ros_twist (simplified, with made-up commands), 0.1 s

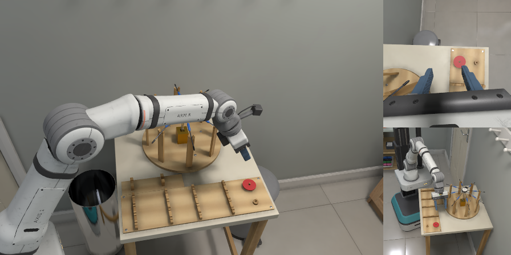R 750 7 155, 46 -8 -89, -18 -98 -1, 58. Camera 235 -482 880, 40 61 -69, 87 -50 6

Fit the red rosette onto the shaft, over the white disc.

twist: {linear: {x: 0.030, y: -0.117, z: -0.197}, angular: {x: 0.00, y: -0.02, z: -0.10}}
gripper: {position: 0.058}
